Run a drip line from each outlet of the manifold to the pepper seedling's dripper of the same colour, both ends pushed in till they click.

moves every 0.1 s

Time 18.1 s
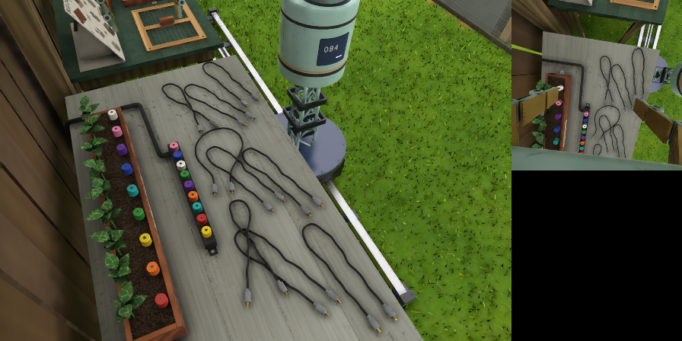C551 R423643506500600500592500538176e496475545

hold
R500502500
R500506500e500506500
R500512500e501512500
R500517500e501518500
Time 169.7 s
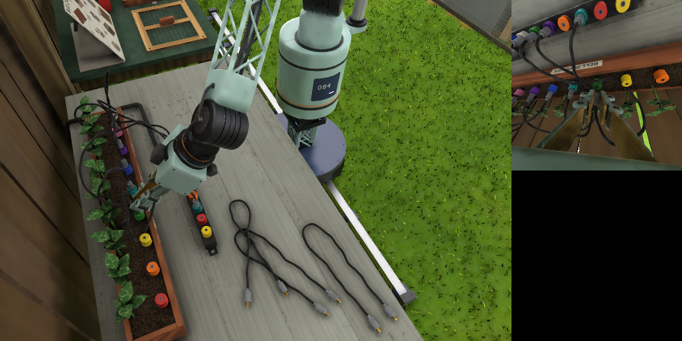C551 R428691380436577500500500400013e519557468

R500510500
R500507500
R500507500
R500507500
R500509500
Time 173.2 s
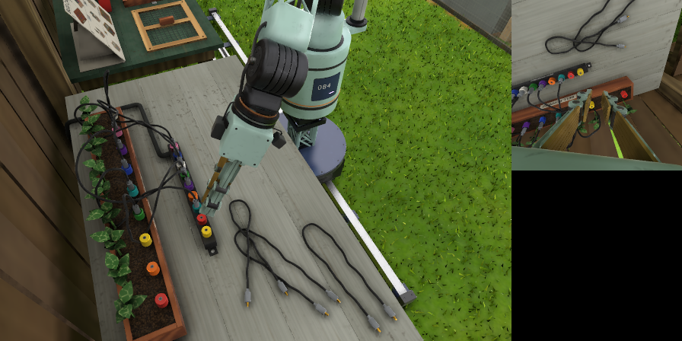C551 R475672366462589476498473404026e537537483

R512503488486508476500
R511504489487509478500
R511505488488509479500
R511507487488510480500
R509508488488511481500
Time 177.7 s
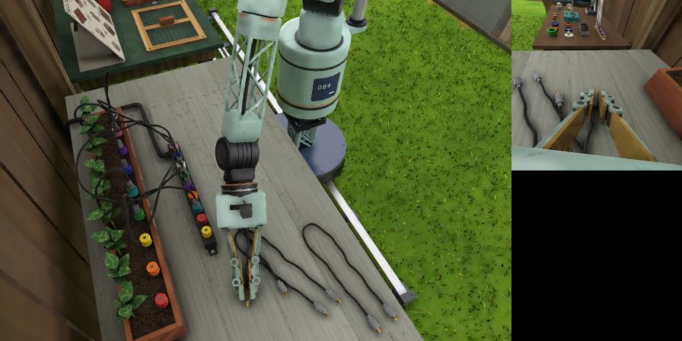C551 R493724336505564424400500493013e514570460

hold
hold
R504491504
R509481510500499500500
R516477522503496501500
R520481530506492502500
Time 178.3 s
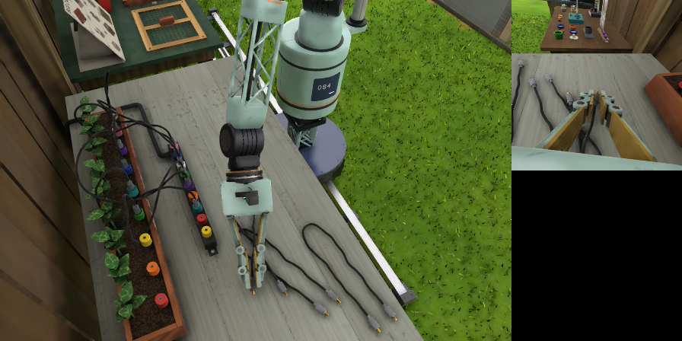C551 R498716342507566425401498489012e516563464

R519484534508488504500
R514488533509486505500
R510491532510485506500
R508493533510485507500
R506494535510486508500
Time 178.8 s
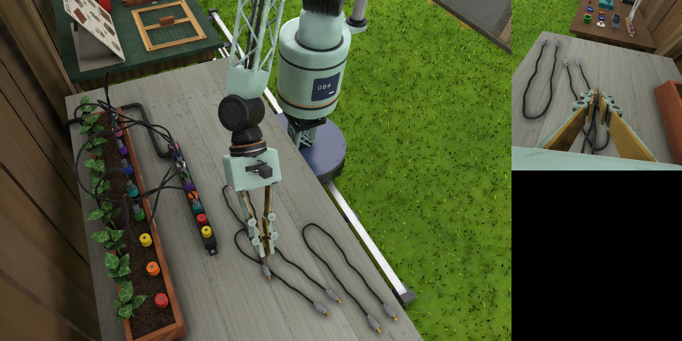C551 R505710360515577438407490464012e520550475

R503493535510487508500
R500494536510487508500
R497495537510487509500
R495495536510487509500
R492495535510488510500
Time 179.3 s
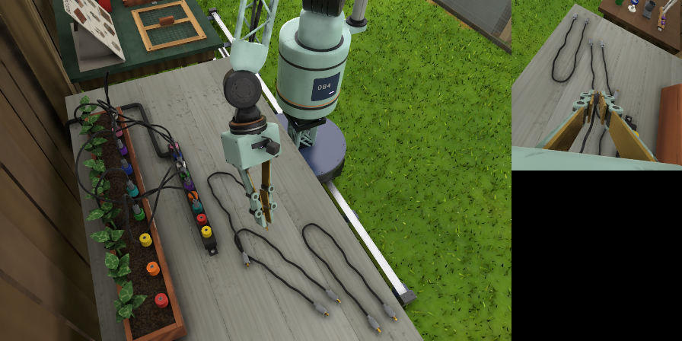C551 R505706379514588454421483442012e522540484

R488496534510488510500
R486495533510488511500
R484495531510489511500
R482495528510489512500
R478496525511489513500
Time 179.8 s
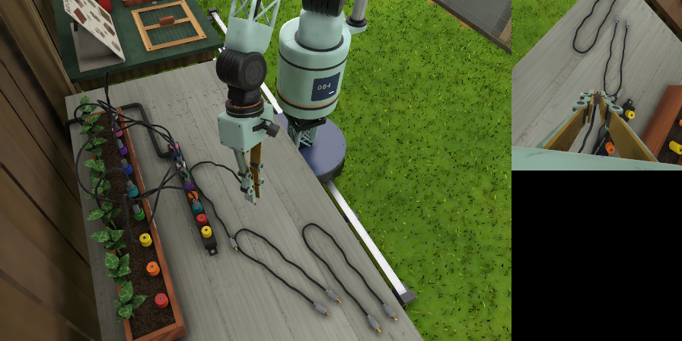C551 R497703396505596471440480423012e525534492

R476496522512489514500
R475495519512489515500
R474496516512489516500
R472496513512490518500
R472497509511490519500
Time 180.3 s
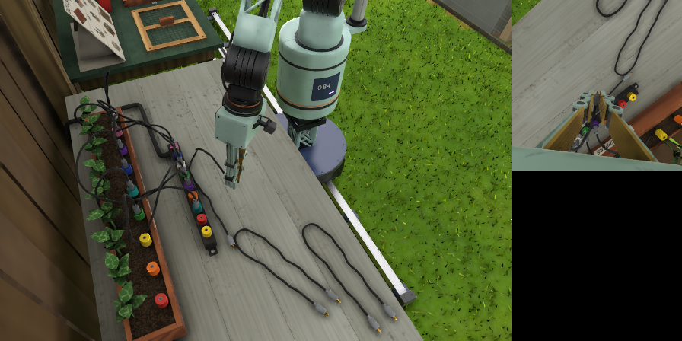C551 R483700406484598489462484409012e528533491

R473497505511489520500
R474498503512489521500
R476500501511490522500
R477501498510490522500
R478502496509491521500
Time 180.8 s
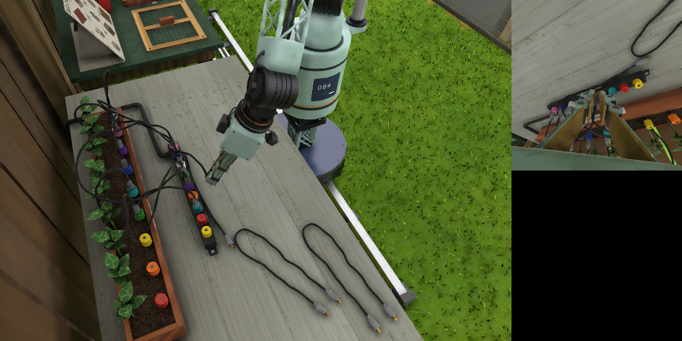C551 R470700407452588502486494401012e534538483

R478502494508492519500
R477505492505494515500
R478507492503497511500
R484507494
R492505496
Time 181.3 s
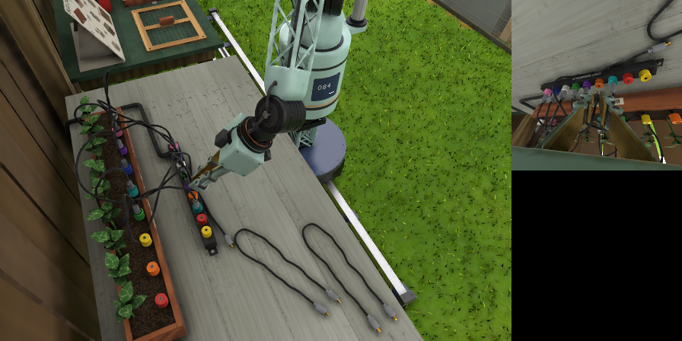C551 R460703404437577505493500400012e535547473

R496503498
R498501499500500501500
R500500500500500501500
R500500500
hold
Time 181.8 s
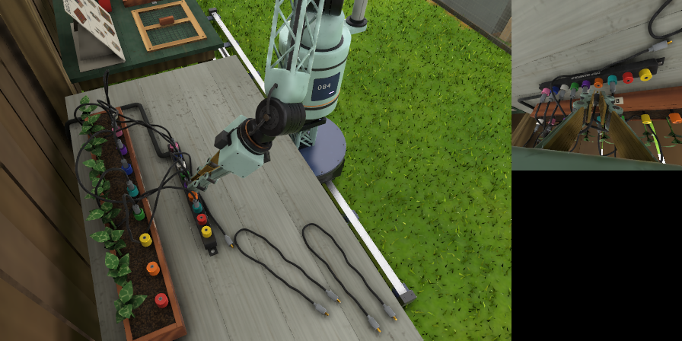C551 R459704404436576504493500400012e535548472

R500501500
R500505500
R500510500
R500512500
R500510500
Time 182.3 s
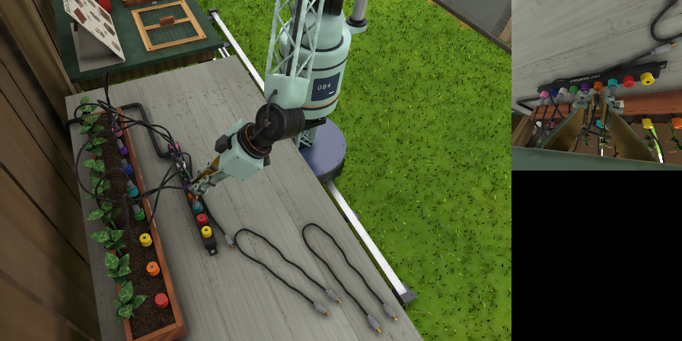C551 R459708404436576505493500400012e534550470

R500508500
R500507500
R500507501
R500509500
R500510500
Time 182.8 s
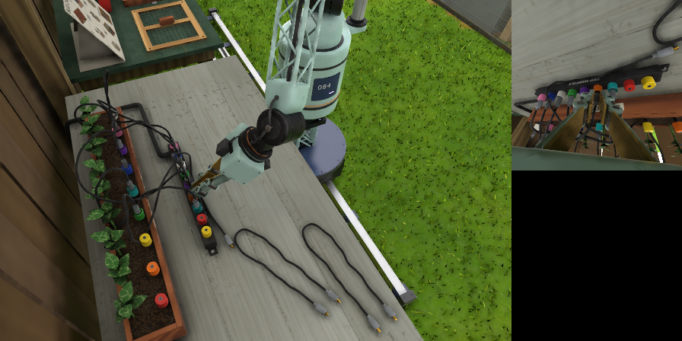C551 R460711404435576504493500400012e534552468

R499512500
R499510501
hold
R499505501
R499502501
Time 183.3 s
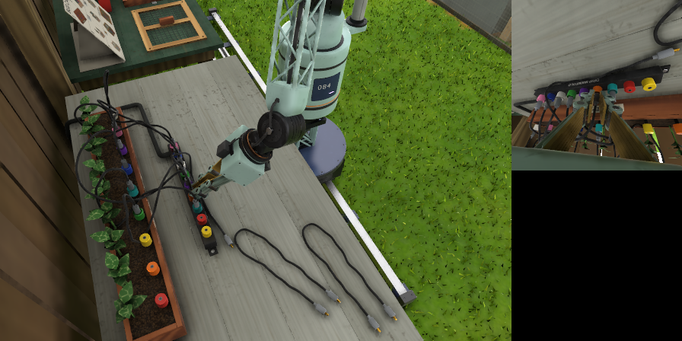C551 R459711403435576504493500400012e534553467

R500500501
R500499501
R500498501
hold
hold
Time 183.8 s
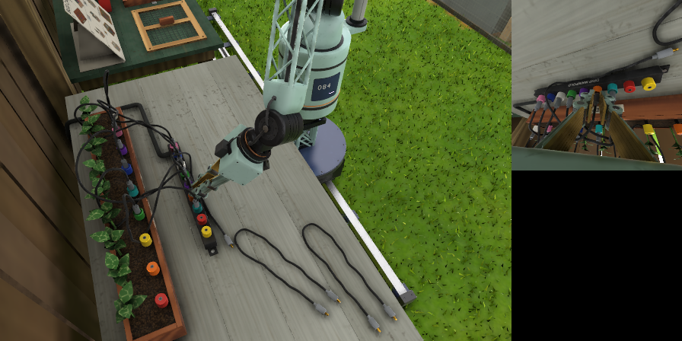C551 R459711403436577504493500400012e533552468

R500500500
hold
R500500500500500500500
hold
R500500500500500500514
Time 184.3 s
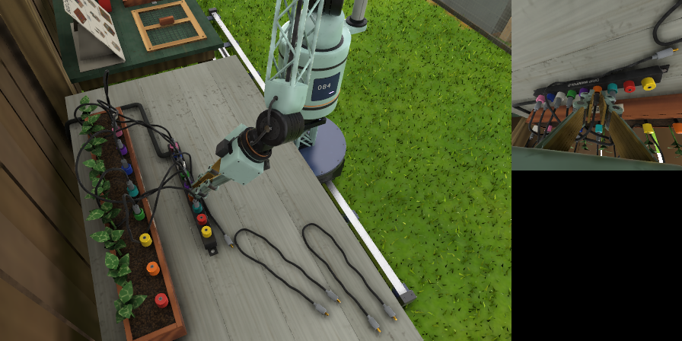C551 R459711403435576503494499400012e533552468

hold
hold
hold
R500500500
hold
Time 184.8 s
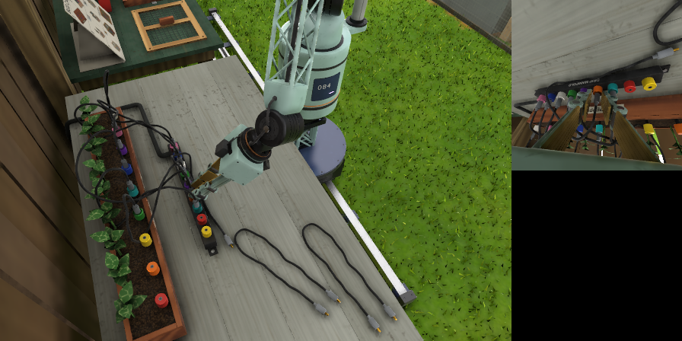C551 R459711404436577505493500400026e533552468

R503497499
R511487499499498500500
R519477497497498499500
R523471494495501494500
R521475492494505488500
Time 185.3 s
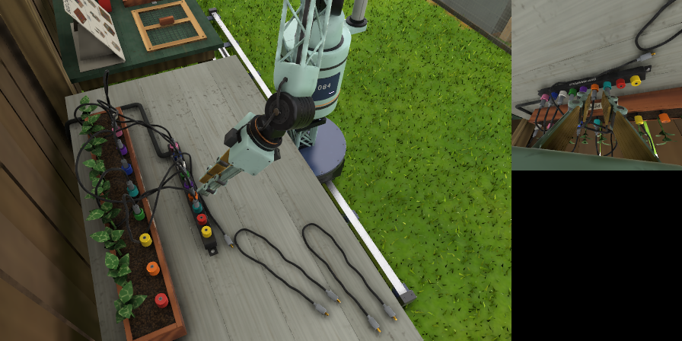C551 R468701401440580500493495400027e538545474

R515480493492509483500
R509486492490511480500
R506490492489511479500
R505490492489510479500
R504492493489509480500
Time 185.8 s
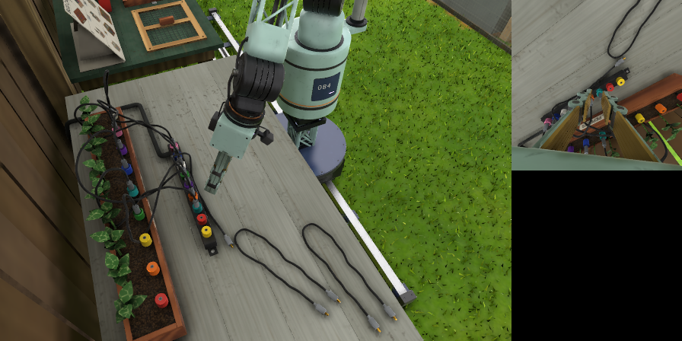C551 R473694397469595492470482406027e531536486

R504494492489510481500
R504496492488510482500
R503498492488509482500
R502498492489509483500
R502500491489510483500
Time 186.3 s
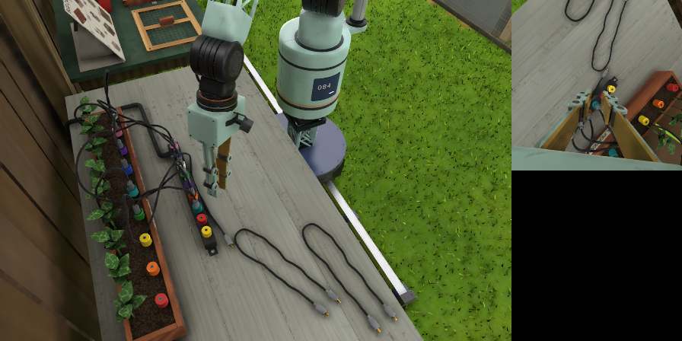C551 R475692393495597476447477418027e521534493

R503502491489510484500
R502503492489510484500
R502504492489510484500
R500506492490511485500
R501508492490511486500
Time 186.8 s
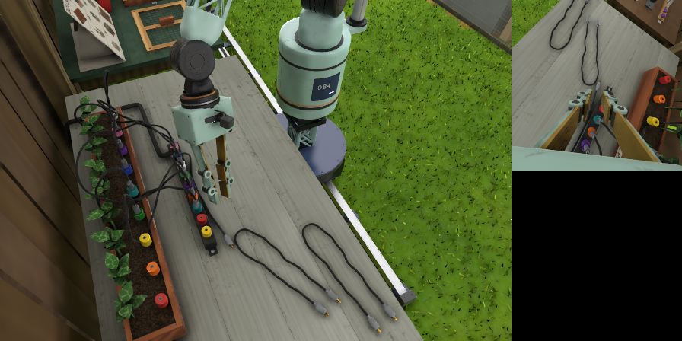C551 R476695388514589458426481435027e511536496

R501509492490511486500
R500510493490511486500
R501511493490511487500
R501513493490512488500
R500514493490512489500
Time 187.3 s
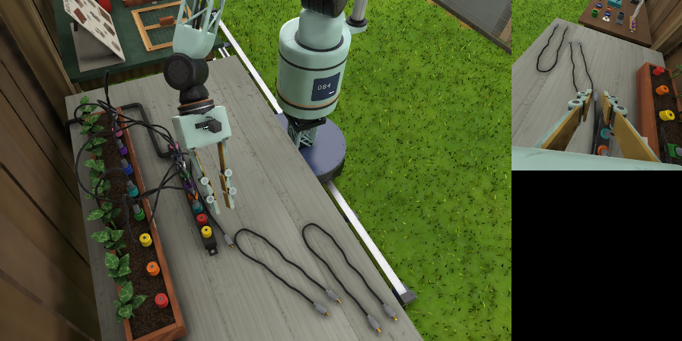C551 R477701384521576439411490456027e502542494

R501516494491513489500
R500518494491513491500
R501519494492512493500
R500523494494510494500
R501526494497507496500
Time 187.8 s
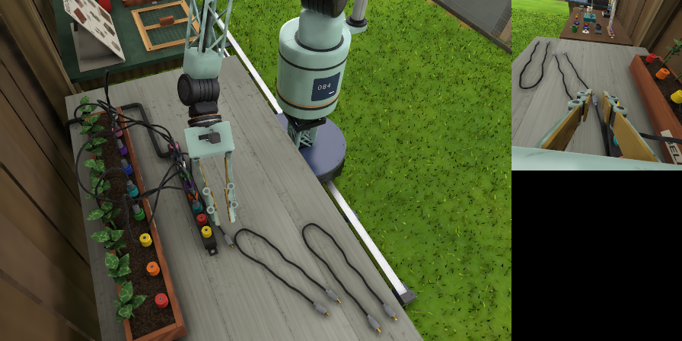C551 R478712381517565426403499477027e496550488

R500525494499503498500
R501518496500501499500
R500509498
R501503500
R500501500
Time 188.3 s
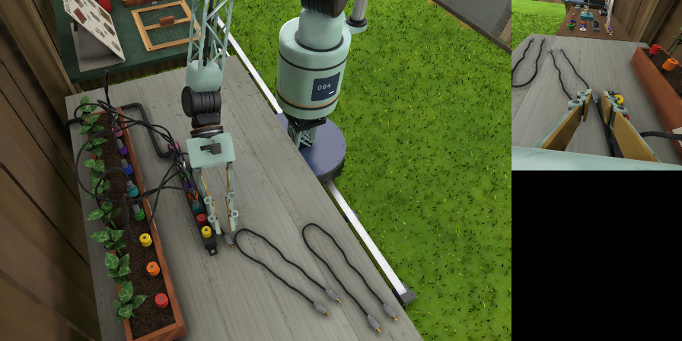C551 R478718379517564425402500478027e493557483

hold
hold
R500506499500500500497
R500512498
R500513498
R501509500
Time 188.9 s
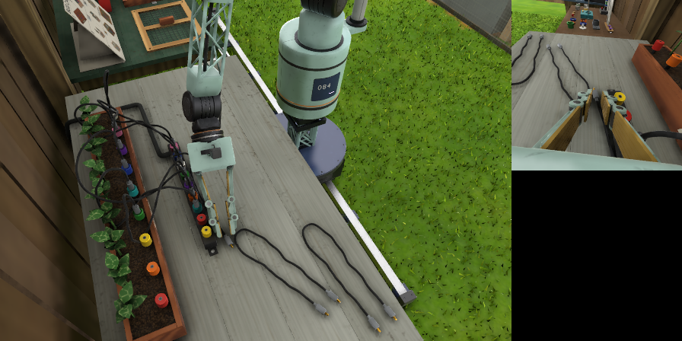C551 R478722379517564425402500478024e492560481

R500505501
R500503500
hold
R500500500501501500476
hold
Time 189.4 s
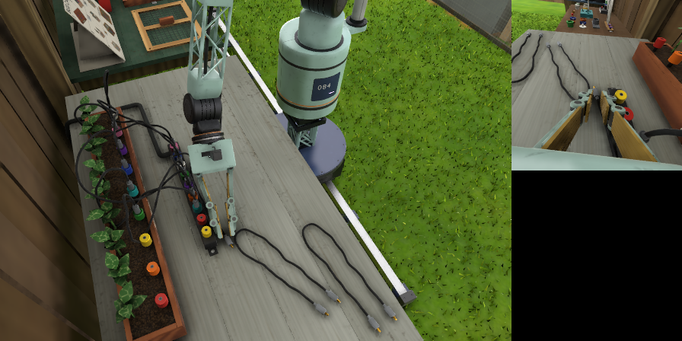C551 R478724379516564425402500479015e492561480

R500500500500500500500
hold
hold
hold
hold
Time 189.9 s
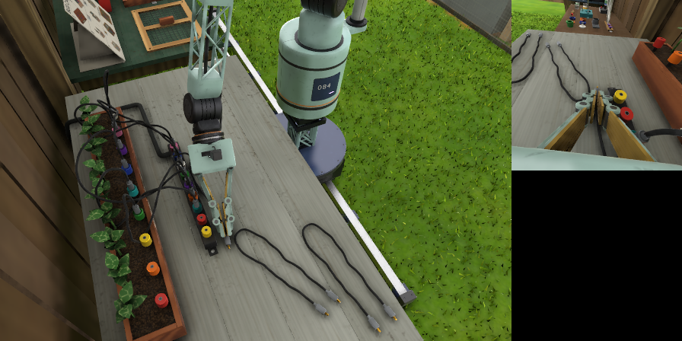C551 R478724379516564425402500479004e492561480

hold
R500497507500498500500
R500494514500495500500
R501493520500490500500
R505495523500486499500
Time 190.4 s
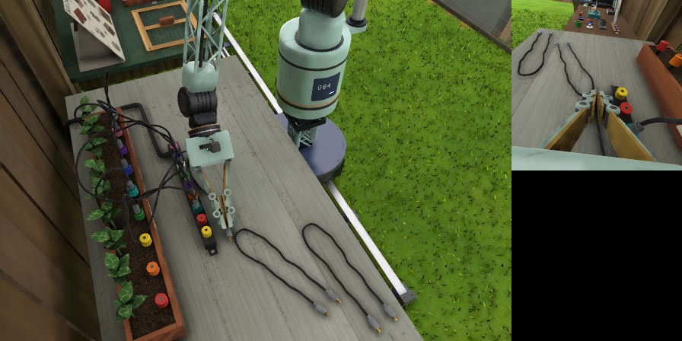C551 R479721385523564427405499469004e489559484

R509497525500483499500
R511501524501482499500
R512505518501484499500
R511506513501488499500
R508505508500492499500
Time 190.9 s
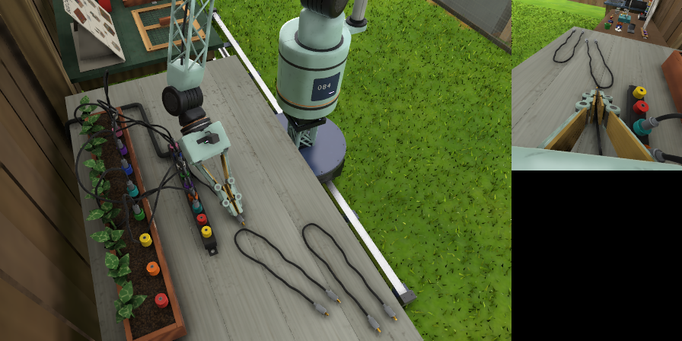C551 R485723395541565436416500446004e483561487

R505504504500496499524
R502503501500498500500
hold
hold
hold
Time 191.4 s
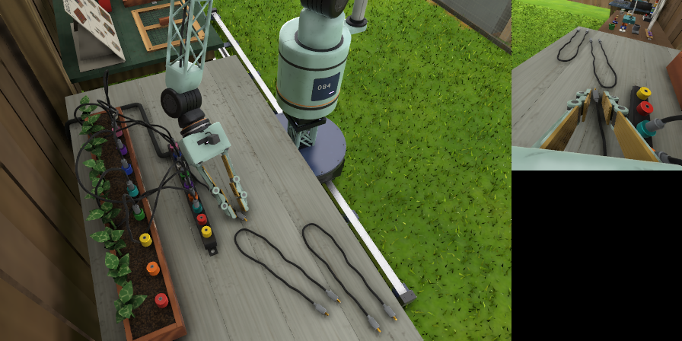C551 R486724396543564437417500444030e482562487

hold
hold
hold
hold
R502500496500496500500
R504499493500493500500
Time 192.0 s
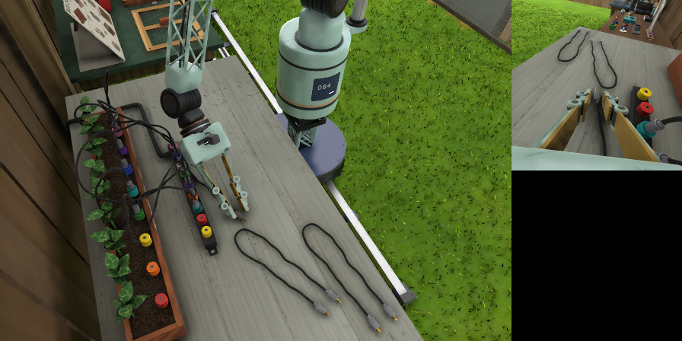C551 R486723395544564438419500442030e482562486

R503500494501495499500
R501500498
hold
R500500500499500500500
R500500500
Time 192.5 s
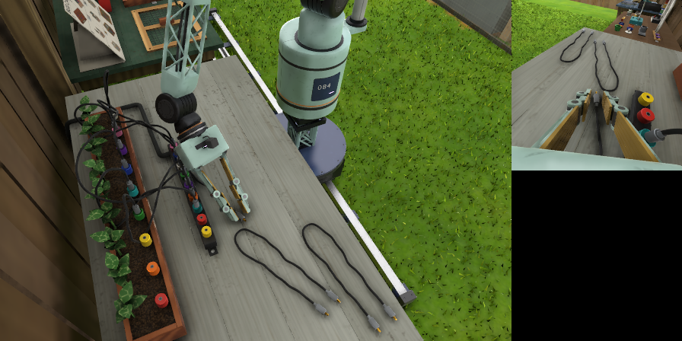C551 R487723394548564440421501438030e481564485

R500500500500500500470
hold
R500500500
hold
hold
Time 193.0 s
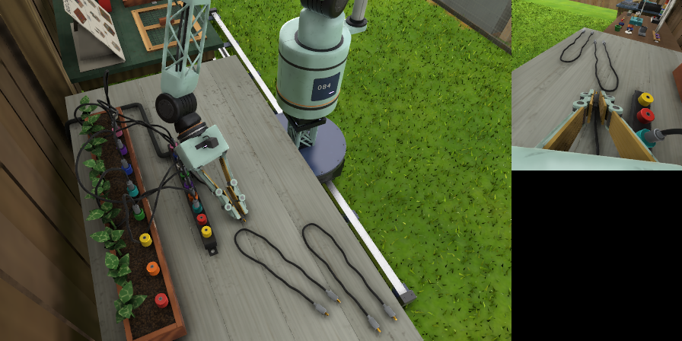C551 R487723394548564440421500438013e481564485

hold
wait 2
R499487500499500501500
R498473498498499503500
R494459494498496506500
R489453488499491510500
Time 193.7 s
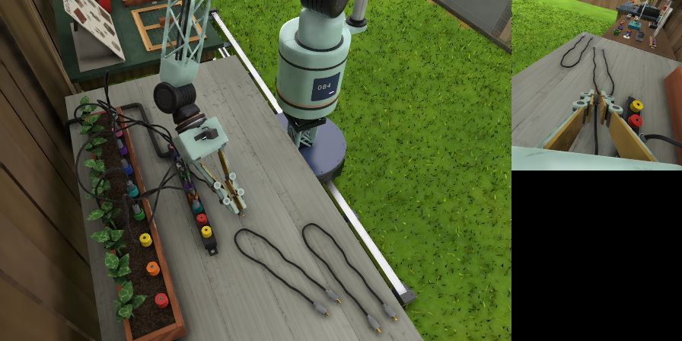C551 R485713393546565439423495437012e486556489

R484452483501486514500
R481457478503484518500
R478463474504484520500
R477466472505484522500
R476470471505486523500
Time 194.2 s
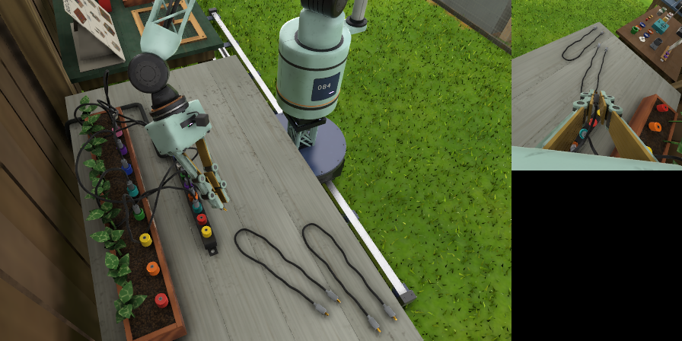C551 R474690381538582458450480416012e498547491

R475473469506488524500
R475478468506490525500
R475483467507491525500
R476487468507492526500
R476491468508493527500
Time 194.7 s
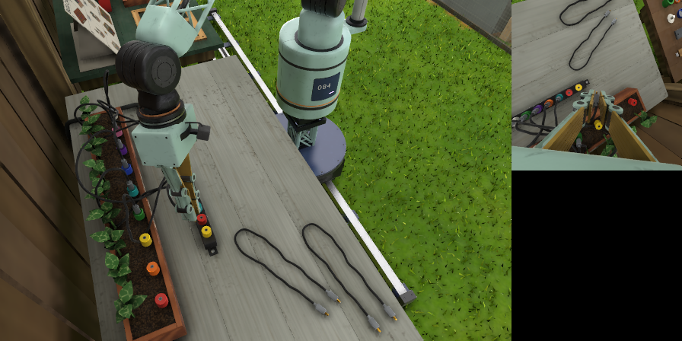C551 R460678365506597476479478405012e508551480

R478496469508495528500
R479499470508496528500
R482504472508496529500
R484508474509497529500
R487513477509498528500
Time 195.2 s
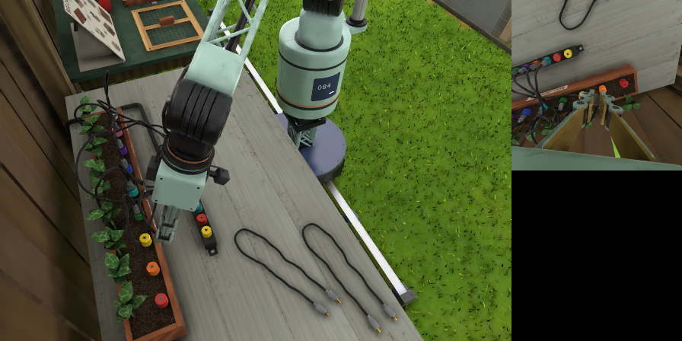C551 R449678350463592492496489401012e520564462

R489516480508498527500
R492519484506498522500
R494521488504498515500
R495520493502499508500
R498514497501500503500
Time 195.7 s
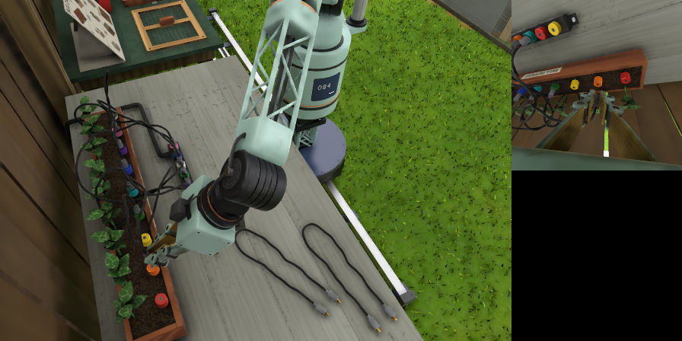C551 R444687342436577500500500400012e528580448

R500506500
hold
R500501500500499499500
hold
hold
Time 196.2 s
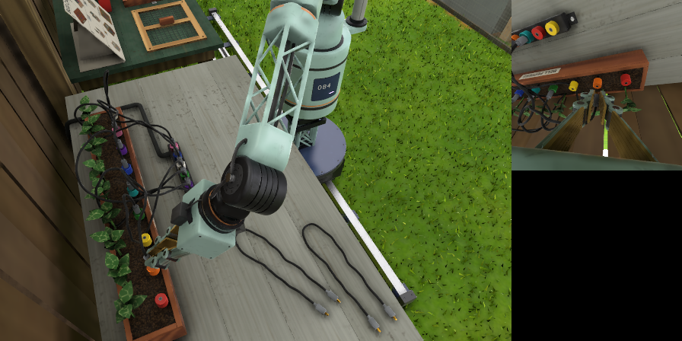C551 R444689342436577500500500400012e528581448

R499506501
R499512501500501501500
R499513500
R500509500
R500507501
